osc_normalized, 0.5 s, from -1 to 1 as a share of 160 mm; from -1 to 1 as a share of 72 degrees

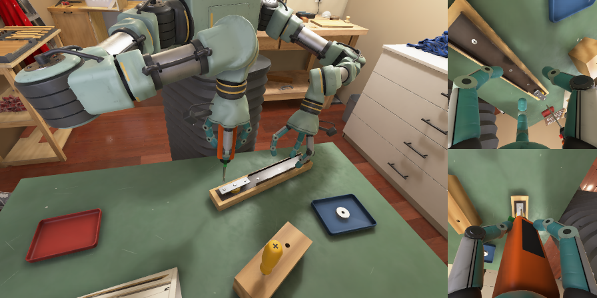R 381 -235 210, -2 0 -100, -76 65 2, 41, tips 0 -26 145, 26 15 146, -26 15 146. L 439 -16 97, 9 -41 -91, 94 -25 21, 75, tips 0 46 146, 39 -22 146, -40 -23 146. Base. Camera 677 -505 558, -56 50 -66, 64 77 4

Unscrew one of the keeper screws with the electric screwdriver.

[-0.002, -0.001, -0.028, 0.000, 0.000, 0.000, 0.63, 0.000, -0.005, 0.006, -0.007, 0.004, -0.006, 0.002, 0.003, -0.006, 0.000, 0.006, -0.003, 0.000, 0.000, 0.000, -0.06, 0.000, 0.000, 0.000, 0.000, 0.000, 0.000, 0.000, 0.000, 0.000, 0.000, 0.000, 0.000]
